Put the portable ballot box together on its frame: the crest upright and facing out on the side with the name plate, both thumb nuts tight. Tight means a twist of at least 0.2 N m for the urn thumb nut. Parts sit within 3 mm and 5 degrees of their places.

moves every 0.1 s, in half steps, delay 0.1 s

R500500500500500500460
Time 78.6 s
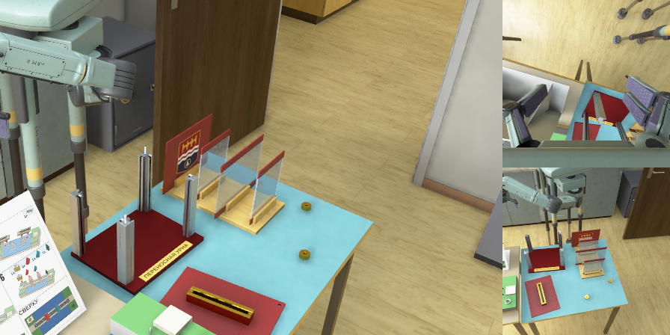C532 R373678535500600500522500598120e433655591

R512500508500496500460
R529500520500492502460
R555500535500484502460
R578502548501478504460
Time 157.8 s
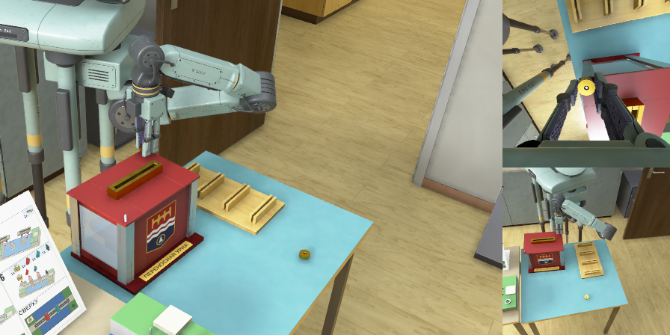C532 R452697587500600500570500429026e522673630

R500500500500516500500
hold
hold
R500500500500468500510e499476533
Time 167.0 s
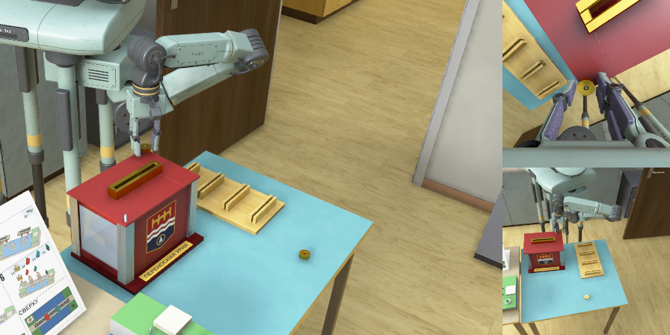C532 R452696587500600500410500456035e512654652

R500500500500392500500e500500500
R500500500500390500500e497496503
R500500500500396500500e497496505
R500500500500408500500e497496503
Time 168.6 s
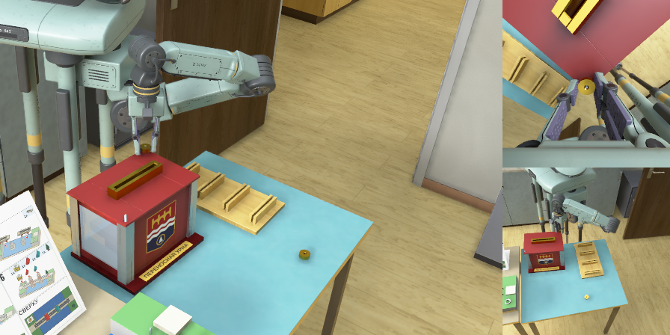C532 R452696587500600500400500492026e520666639

R500500498500606500500e503504497
R500500498500606500500e499494506
R500500498500608500500e500494508
R500500498500608500500e502502500
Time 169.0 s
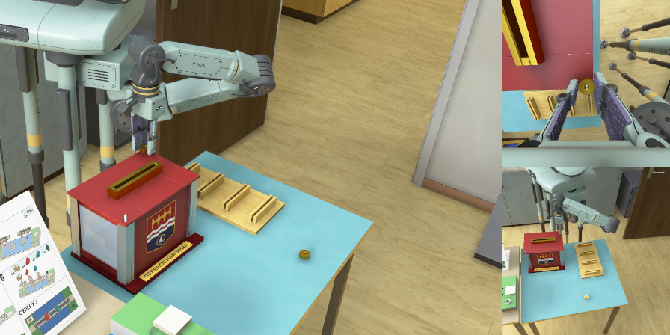C532 R452696587500600500426500568026e520666639

R500500498500608500500e503506495
R500500498500608500500e502502498
R500500498500602500500e499496506
R500500500500468500500e500500500
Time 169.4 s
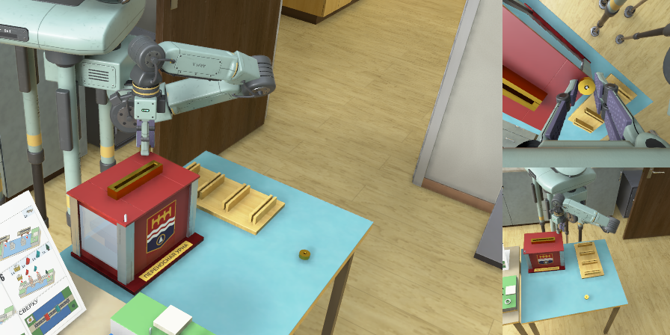C532 R452696587500600500498500600027e520666638

hold
hold
hold
hold
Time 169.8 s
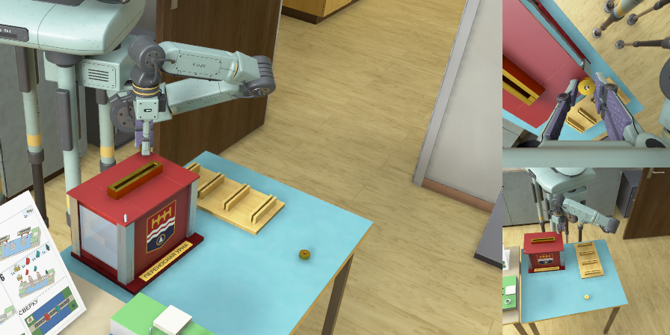C532 R452696587500600500475500597026e520666638

R502500500500516500490e497496507
R502500500500532500500e497494507
R502500500500542500500e500502498
R500500500500548500500e500500500
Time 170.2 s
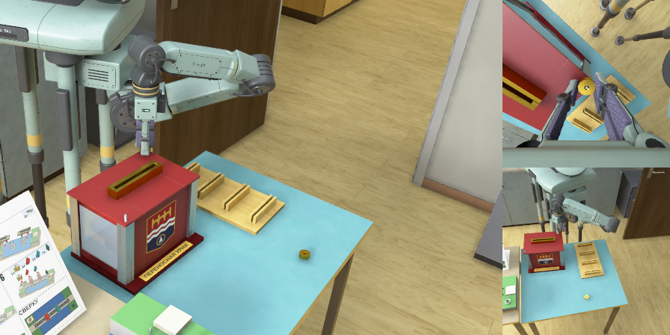C532 R452696587500600500489500599026e520665639

R500500500500548500500e501504494
R500500500500540500500e502506491
R502500500500524500500
hold
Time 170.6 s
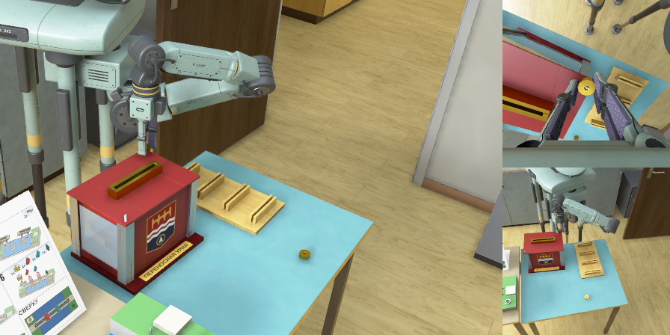C532 R452696587500600500517500599026e520666638

R502500500500504498500
hold
R502500500500504498500
R502500500500512500500e500502500
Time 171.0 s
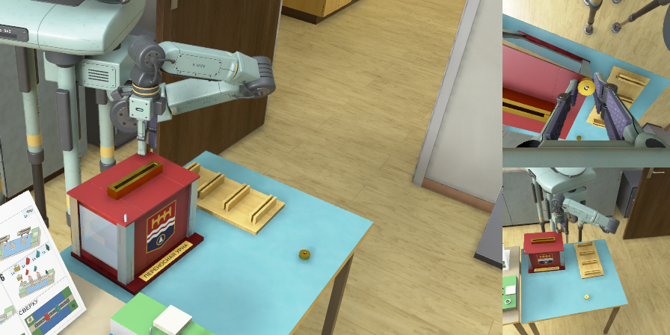C532 R452696587500600500521500598026e520666638

R502500500500522500500e499496506
R502500500500526498500e496488511
R504500499500522498500
R503500497500516498500
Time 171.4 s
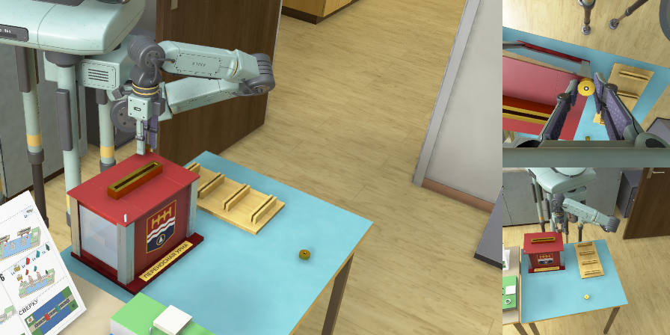C532 R452696587500600500534500594026e519665639

hold
hold
R500500500500500500500
hold
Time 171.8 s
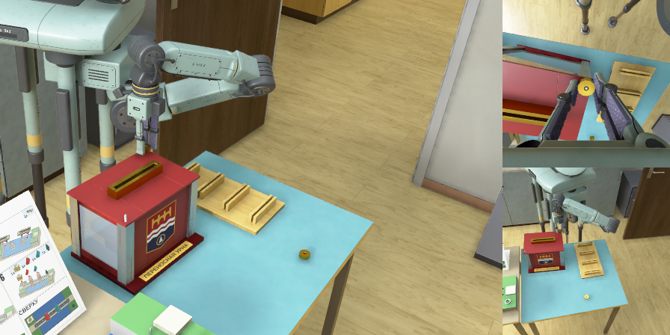C532 R452696587500600500537500593026e520666639

hold
hold
R500500500500500500514
hold
hold
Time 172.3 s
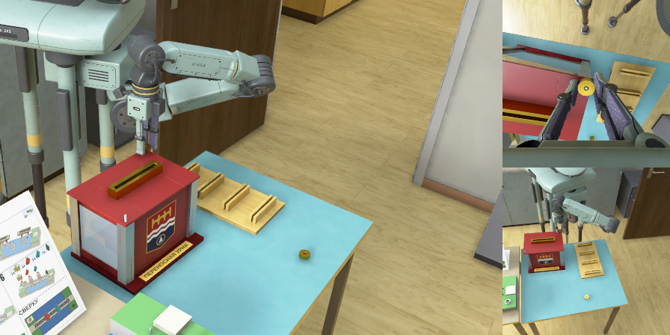C532 R452696587500600500537500593027e520666639

hold
hold
hold
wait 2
R502480500500502500516
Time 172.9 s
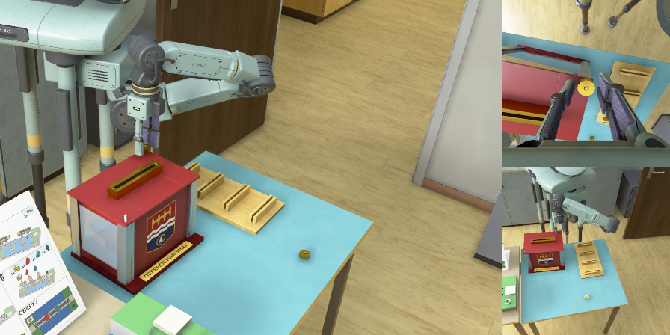C532 R452696587500600500537500593040e520666639

R505458497500500500500
R517448492500492500500
R534452488500480498500
R561474480500464498500
